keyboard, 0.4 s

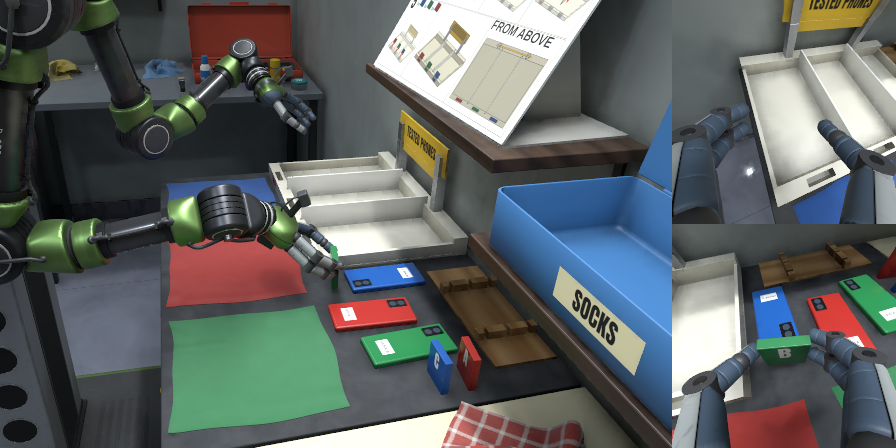R 10 560 915, 81 58 6, 7 0 -100, 50, tips 0 -34 145, 12 34 147, -12 34 147. L -64 480 1439, 76 63 -13, -14 -4 -99, 75, tips 0 47 146, 12 -46 147, -12 -46 147. Base. Camera 625, 2 47 88, 100 -3 0

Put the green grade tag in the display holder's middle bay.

R> a25 r36 w43 k1 q4 x15
